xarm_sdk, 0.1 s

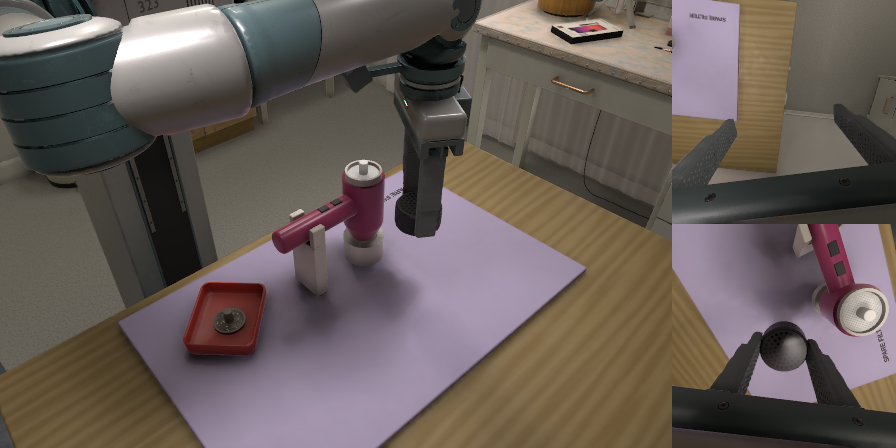R 606 -75 141, 0 0 -100, -67 74 0, 57. L 692 277 348, 0 0 -100, 0 100 0, 128. Camera 842 -577 568, -46 63 -63, 82 57 -3
right.set_servo_cartesian([605.7, -75.3, 140.6, -179.9, 0.1, -137.7])
right.set_gripper_position(378)
left.set_servo_cartesian([692.1, 276.6, 347.9, -180.0, -0.1, -180.0])
left.set_gripper_position(850)

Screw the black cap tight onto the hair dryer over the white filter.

right.set_servo_cartesian([586.2, -71.4, 195.7, -179.9, 0.0, -133.7])
right.set_gripper_position(312)
left.set_servo_cartesian([692.2, 276.3, 348.0, -180.0, -0.1, -180.0])
